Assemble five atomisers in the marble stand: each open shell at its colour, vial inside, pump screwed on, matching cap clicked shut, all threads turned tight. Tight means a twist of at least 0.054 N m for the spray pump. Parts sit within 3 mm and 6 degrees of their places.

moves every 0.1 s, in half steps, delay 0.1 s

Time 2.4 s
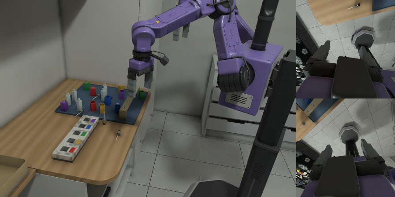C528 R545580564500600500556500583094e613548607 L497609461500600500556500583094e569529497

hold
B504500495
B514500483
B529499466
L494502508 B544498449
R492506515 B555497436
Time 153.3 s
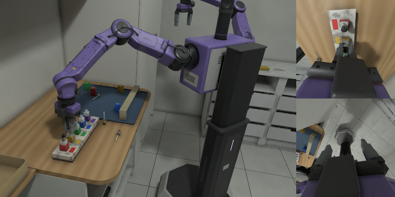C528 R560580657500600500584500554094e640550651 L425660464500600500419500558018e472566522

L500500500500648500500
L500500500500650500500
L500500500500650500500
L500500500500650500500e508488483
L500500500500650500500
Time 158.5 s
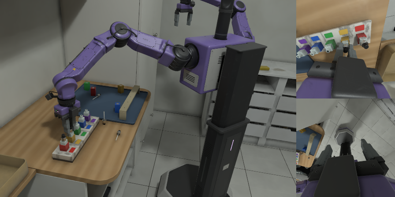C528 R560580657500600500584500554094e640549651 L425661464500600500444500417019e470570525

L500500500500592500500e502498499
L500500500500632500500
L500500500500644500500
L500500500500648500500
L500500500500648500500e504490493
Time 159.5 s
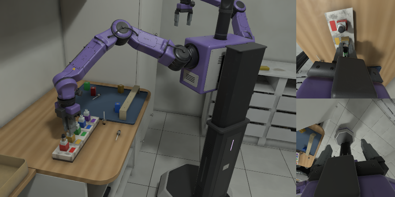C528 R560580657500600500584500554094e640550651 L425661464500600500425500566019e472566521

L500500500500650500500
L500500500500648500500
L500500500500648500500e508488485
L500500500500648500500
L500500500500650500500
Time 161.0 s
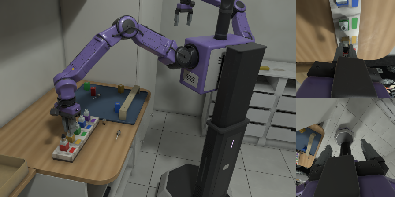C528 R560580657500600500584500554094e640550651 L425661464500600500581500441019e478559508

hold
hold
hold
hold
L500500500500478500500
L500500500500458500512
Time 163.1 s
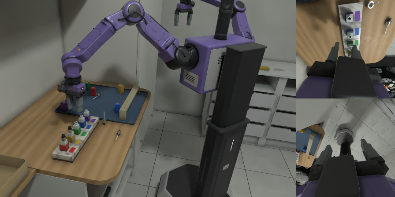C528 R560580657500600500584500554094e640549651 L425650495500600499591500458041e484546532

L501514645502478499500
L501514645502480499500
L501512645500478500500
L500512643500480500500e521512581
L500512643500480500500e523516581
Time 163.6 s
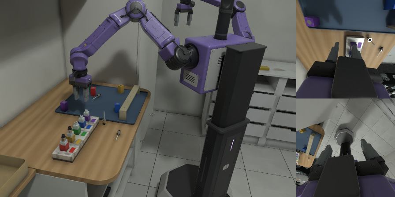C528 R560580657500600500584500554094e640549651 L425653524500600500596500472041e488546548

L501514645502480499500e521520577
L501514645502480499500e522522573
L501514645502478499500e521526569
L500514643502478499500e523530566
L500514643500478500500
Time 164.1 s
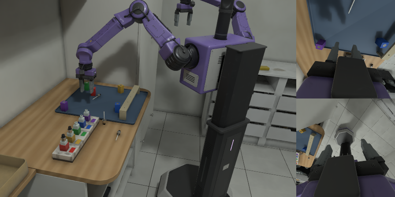C528 R560580657500600500584500554094e640549651 L426655553500600500599500486041e493551564

L500514643500480500500
L501514645500480500500
L501518639502480499500
L501532608502484499500
L501544570
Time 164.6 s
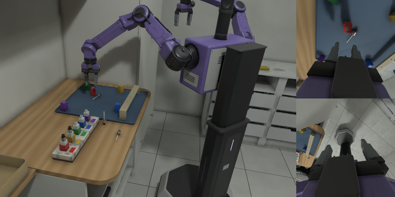C528 R560580657500600500584500554094e640550651 L426658581500600500600500500041e496559574

L499540535e495534518
hold
hold
hold
hold
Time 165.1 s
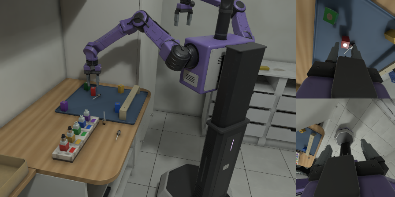C528 R560580657500600500584500554094e640550651 L426664588500600500600500503041e495563576

L499516498500498500500
L499530498
L499544498
L500544500
L500532500
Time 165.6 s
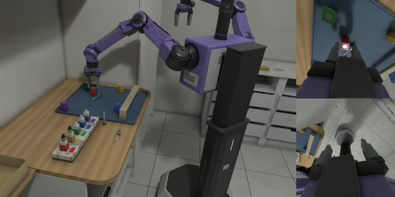C528 R560580657500600500584500554094e640550651 L426669587500600500600500504041e494566577

hold
hold
L500500500501500502477
L500500500
hold
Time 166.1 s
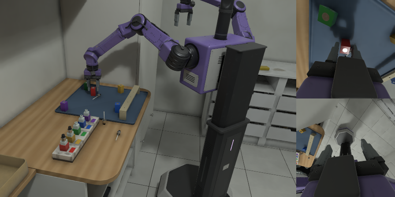C528 R560580657500600500584500554094e640550651 L426672587500600500600500504027e493568577

hold
L500496500
L499474496500498500500
L500448485500496500500
L501432450500486500500e514452484
L500434409500474500500e509446473
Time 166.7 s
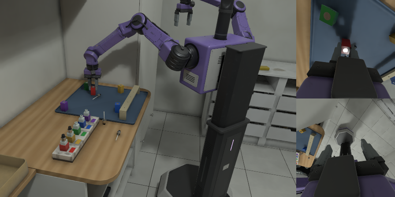C528 R560580657500600500584500554094e640550651 L426668586500600500600500505027e495563576

L500448373499464498500e501450465
L499462355499460498500e490456455
L499472347499458498500e485462452
L498474345500456500500e482468449
L498474345498456501500
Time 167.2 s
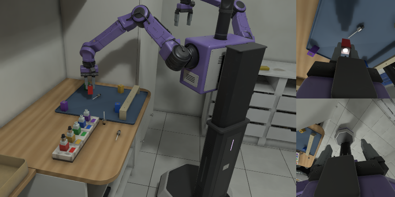C528 R560580657500600500584500554094e640550651 L425659564500600501597500526027e494556569

L499474347498456501500
L499476347498458501500
L499476347500458500500e471488442
L498476345500458500500
L498476345500456500500
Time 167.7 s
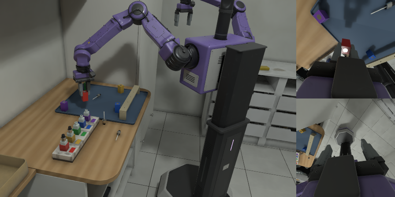C528 R560580657500600500584500554094e640549651 L424653531500600501583500556027e488550556

L499474347500456500500
L499476347498456501500e469506432
L499474347498458499500e468512430
L499476347498458499500e469518428
L499474347500458500500e469520419
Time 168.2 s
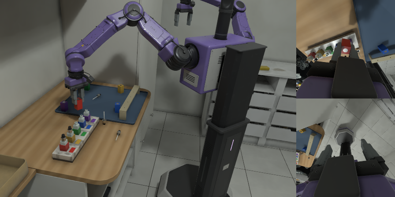C528 R560580657500600500584500554094e640550651 L424648500500600500563500578027e482551541

L499476347500456500500
L500476344498456501500
L498476345498456501500
L499476347498458501500
L499480353498458501500
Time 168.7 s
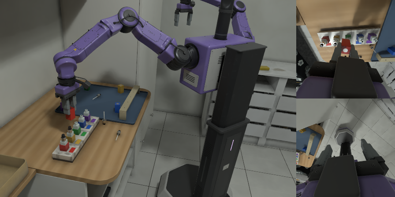C528 R560580657500600500584500554094e640550651 L423644470500600500537499593027e477557523

L500502380498466501500
L501526415498476501500
L500532454
hold
hold
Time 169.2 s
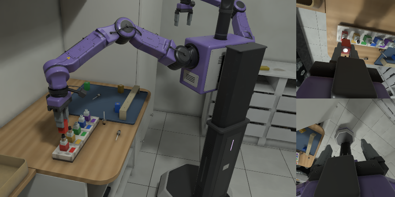C528 R560580656500600500584500554094e640550651 L423645450500600500519500598027e475563511

hold
hold
hold
hold
L498504501500504500500
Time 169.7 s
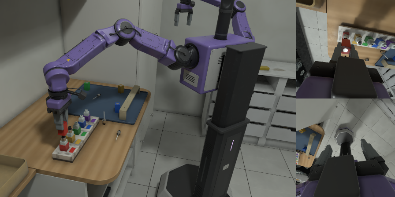C528 R560580657500600500584500554094e640550651 L423646450500600500519500598027e475564510

L498506501500506500500
L498510501
L500512500
L500514500
L500514500
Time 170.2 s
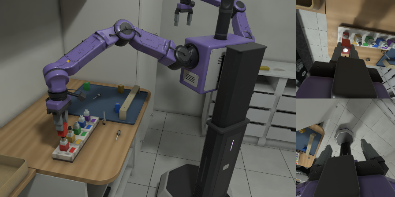C528 R560580657500600500584500554094e640550651 L422647450500600500521500598027e474565510

L502514499
L501514502
L501514502
L500514500
L500514500e494512502
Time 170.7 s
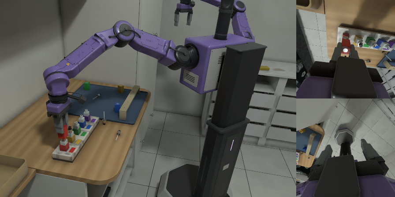C528 R560580657500600500584500554094e640550651 L422651450500600500521500598027e474566509

L502514499
L502516499
L502516499
L500516500
L500514500
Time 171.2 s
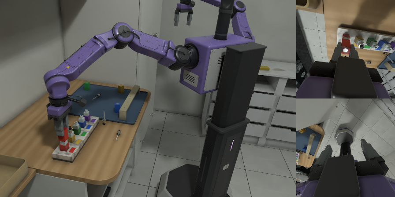C528 R560580657500600500584500554094e640550651 L423654450500600500521500598027e473568509

L498514501
L500514500501498502500
L500514500
L501514502
L501516502
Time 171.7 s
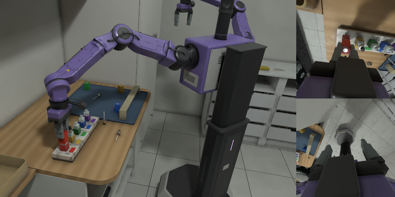C528 R560580657500600500584500554094e640550651 L422657450500600500521500598027e473569509

L501516502
L500516500
L500520500
L500524500
L500528500
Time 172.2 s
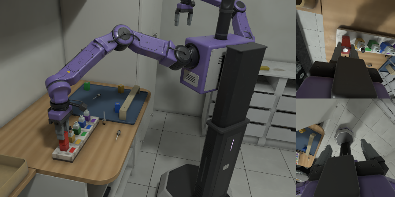C528 R560580657500600500584500554094e640550651 L422658450499600499521501598027e473570508

L500534500
L499538498
L499534498
hold
hold
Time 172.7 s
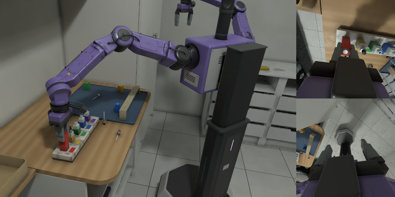C528 R560580657500600500584500554094e640550651 L422660450499600499521501598027e472571508

hold
hold
L498514501503498497500
L498506501505498496511
L498504501
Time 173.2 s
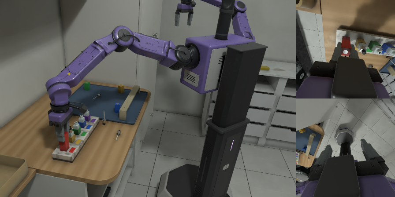C528 R561580657500600500584500554094e640550651 L422660450499600499520501598027e472571507

L500502500504500499500
hold
L502498499
L500478500
L499454502
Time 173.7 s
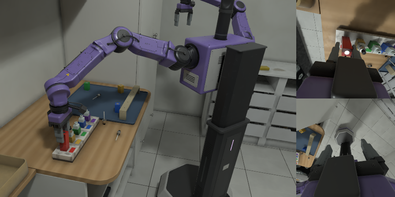C528 R560580657500600500584500554094e640550651 L422660450500600502520498598038e473571507

L501428525501492502500
L502420553502484506495
L506442590501474510500
L507474616499468513500e515436606
L510504634500462515500e518446617
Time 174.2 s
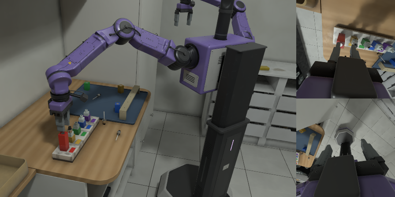C528 R560580657500600500584500554094e640550651 L423648458496600502512499599033e475559518

L510518640500460515500e523456618
L512522642500460515500e530462614
L512522642498460515500e535470613
L512520642498460515500e540478613
L512520642498460515500
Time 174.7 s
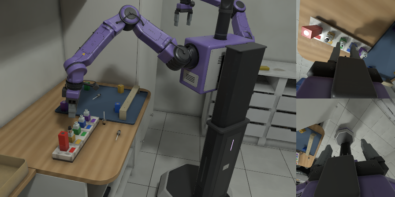C528 R560580657500600500584500554094e640550651 L425651486485599498484500599033e481552542

L511522642496460514500
L510522640496460514500
L512522640494460514500e560516620
L512520640494460514500e569528622
L512520642494460514500
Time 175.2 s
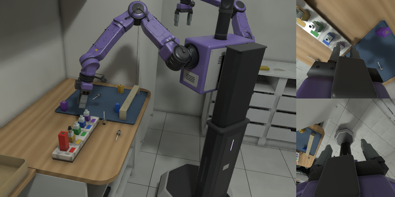C528 R560580657500600500584500554094e640549651 L427655514477597489458500591033e493552565

L512520642491460513500
L512522640491460513500
L512522640491460511500
L512522640491460511500
L512522642489460511500e580576571
